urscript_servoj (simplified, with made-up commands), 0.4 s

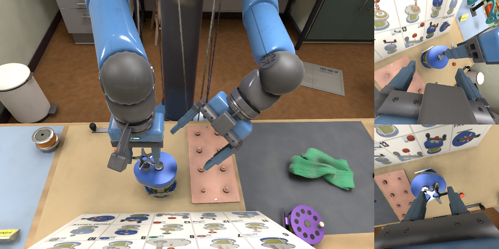R joints -24 26 65 0 -91 -162, 545 -8 144, 0 0 -100, 12 -99 0, 49. L joints 3 3 91 40 -79 -31, 520 99 170, 28 -61 -74, -50 -75 43, 94. Torso joints 845. Base. Camera 797 94 600, -61 -3 -79, -10 99 4
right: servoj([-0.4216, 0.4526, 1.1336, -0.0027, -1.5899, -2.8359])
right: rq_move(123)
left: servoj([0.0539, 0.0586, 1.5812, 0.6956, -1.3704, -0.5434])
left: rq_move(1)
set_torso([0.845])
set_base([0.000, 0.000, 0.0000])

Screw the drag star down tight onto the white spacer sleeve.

right: servoj([-0.4219, 0.4525, 1.1335, -0.0024, -1.5901, -2.8351])
right: rq_move(147)
left: servoj([0.0312, 0.1242, 1.2873, 0.9057, -1.2397, -1.4489])
set_base([0.000, 0.000, -0.0001])
